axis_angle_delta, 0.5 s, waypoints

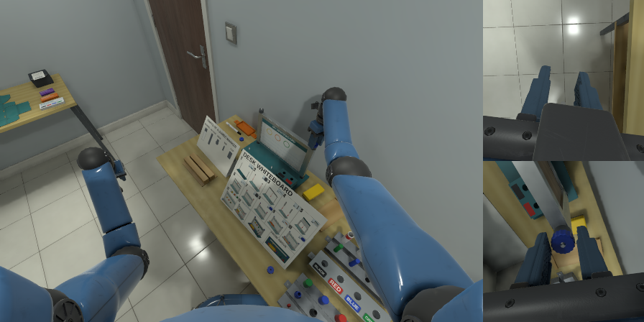R 713 -318 274, -1 0 -100, 41 -91 0, 33. L 555 488 240, 30 24 -92, 47 -88 -7, 32. Base. Head 0 52. Camera 107 0 918, 62 0 -78, 0 -100 0

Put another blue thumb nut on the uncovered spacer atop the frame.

right position: 0.0 -0.1 3.2; rotation: 0.01 -0.20 0.98 1.1
left position: 0.0 0.0 0.0
base: 0.0 0.0 0.0
head: 0.1 0.1
